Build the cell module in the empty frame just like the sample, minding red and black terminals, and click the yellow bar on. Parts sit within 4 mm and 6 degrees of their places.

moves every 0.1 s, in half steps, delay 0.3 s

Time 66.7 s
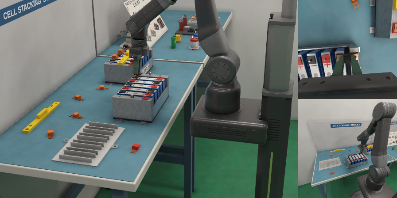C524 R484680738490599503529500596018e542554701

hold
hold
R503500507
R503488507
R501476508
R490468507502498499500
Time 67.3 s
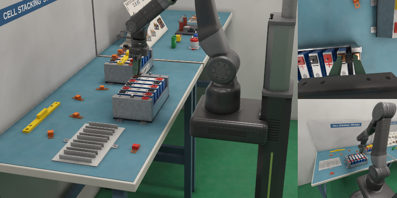C524 R484680737489599502529501596028e543554701

R475474513501496497513
R451496527498492496500
R428520541498488496500
R414538549500484494500
R408548550499480492500
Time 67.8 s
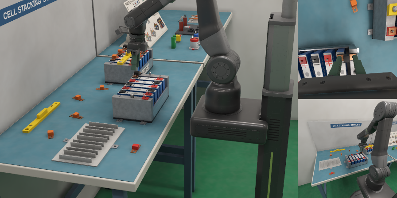C524 R480675740491600503527500596030e541555702

R408554550500480494500
R411556551500482494500
R418552548500484496500
R426548542500486496500
R451536527
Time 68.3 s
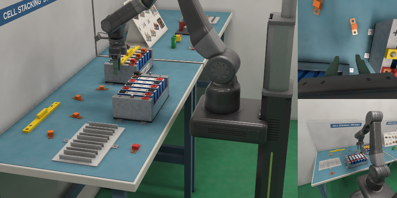C524 R459685752496600500513500599043e519566712

R473526514500496500500
R491510504
R498502501
hold
hold
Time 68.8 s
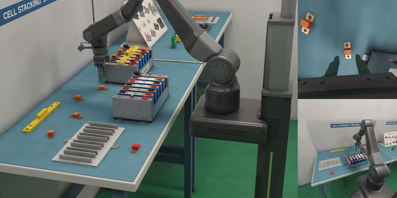C524 R442697762501600499502501600043e502581720

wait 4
R501508497
R501520497
R501536497
R502542499
R502536499
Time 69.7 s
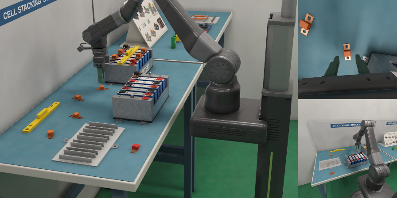C524 R442698762500600500503500600043e501582720

R502524499
hold
R502502499
hold
hold
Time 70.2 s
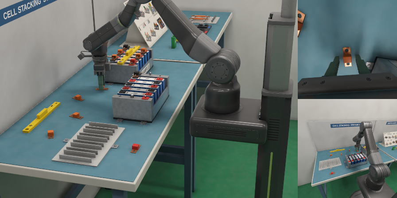C524 R442707762500600500503500600043e497586722

R502500499500500500460
R502500499500500500460
R501498497500500500460
R501498497501500502463
hold
R502498499
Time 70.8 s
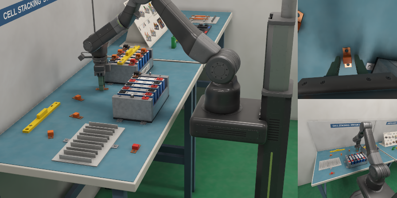C524 R442707762500600500503500600021e497586722

R502488499
R502472499
R502444499
R502412499
R512400493499494498500
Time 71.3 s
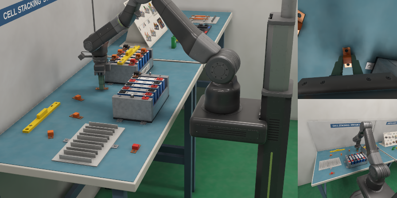C524 R442705762499600500503500600021e499584721

R531412480499488498500
R556432463500476500500
R585446445500460500500
R603454435500444500500
R610462432500434500500
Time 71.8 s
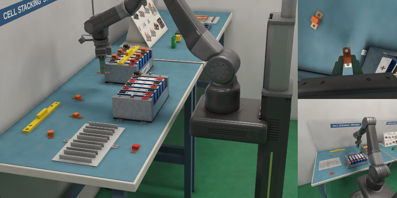C524 R448683758500600500493500600021e512571715

R611468429499430498500
R613472428499428498500
R613476428499426498500
R613480428500426500500
R609488430500434500500
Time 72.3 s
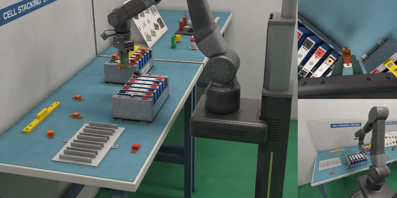C524 R477674740500600500438500579021e538556702

R606496433499444498500
R586506446499458498500
R555516466499476498500
R525518483499488498500
R508510494
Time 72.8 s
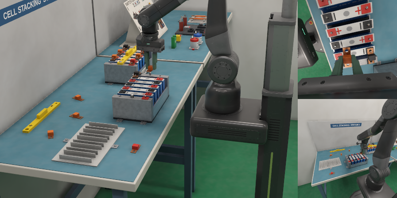C524 R503671723500600500407500536021e561550694

hold
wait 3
R498500501
R498502501
R498502501
hold
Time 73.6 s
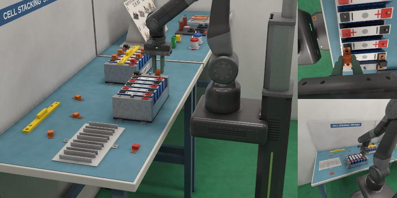C524 R508674720501600500404501528021e566549692

hold
hold
R500510500
R501522502501502502500
R499528503
R500526500
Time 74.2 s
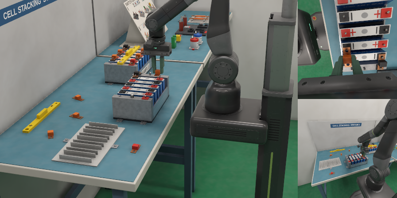C524 R508675720501600500404501528021e565550692

R502522499
R502518499
R500510500
hold
hold
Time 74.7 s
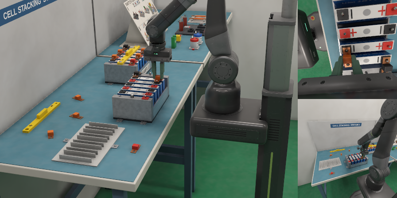C524 R508681721500600500404500529021e559550694

R502500499500500500513
hold
hold
R500500500
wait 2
R500498500
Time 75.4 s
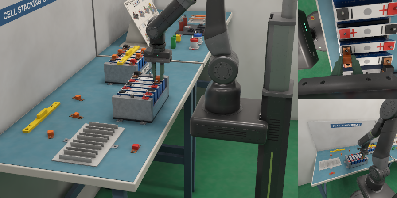C524 R508682721500600500404500529034e558550694

R500484500
R498470501
R486460502500496500500
R466458506500490500509
R433470511500480500500
R402488515500468500500
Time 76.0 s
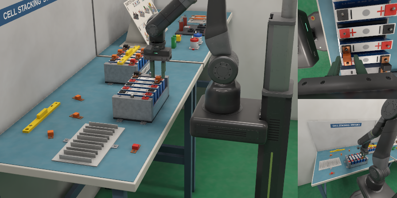C524 R508679721500600500404500529034e561550693

R381504517500458500500
R378512519500452500500
R379516521500450500500
R380520520500446500500
R380524520501444502500
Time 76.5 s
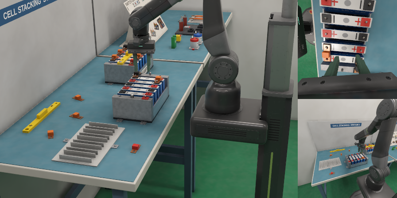C524 R484673724500600500400500502043e544553696

R382526519499446503500
R382528519499448503500
R384532519501448502500
R384536519501452502500
R388538517501456502500
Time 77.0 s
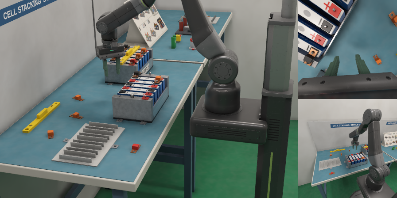C524 R452679729501600500411500454043e516566701

R400544516501466502500
R419550513501476502500
R451546508499486503500
R480536504
R496516502501498502500
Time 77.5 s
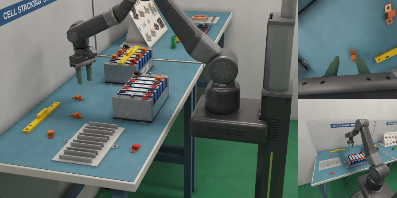C524 R422691734501600500436501423043e494585705

R502504499
R502500499500500500500
hold
R502498499
hold
